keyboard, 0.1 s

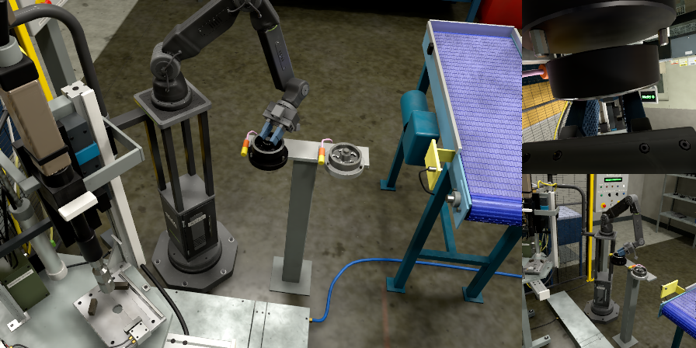R 41 926 1039, -49 50 -71, 82 0 -57, 28. Camera 1056, 1 72 69, 100 -2 0

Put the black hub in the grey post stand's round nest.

> f5 x28
